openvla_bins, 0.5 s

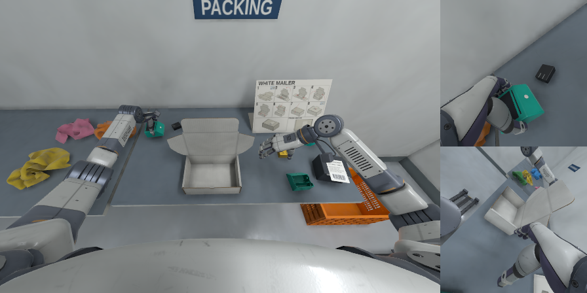R 234 43 620, 0 52 85, -100 -6 3, 96, tips 15 -12 123, 21 106 124, 4 107 125, -12 107 122, -28 105 102. L -382 -109 855, 0 61 79, 10 79 -60, 77, tips 16 -1 124, 21 -93 125, 4 -93 125, -12 -92 121, -28 -92 108. Base. Head 0 53. Camera 1485, 0 -60 -80

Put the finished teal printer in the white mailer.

128 128 128 128 128 128 255 128 128 128 128 128 128 128 128 128 128 128 128 128 128 128 128 152 66 117 156 164 164 128 128 128 128 128 128 128 128 128 128 128 128 128 126 127 128 128 128 128 128
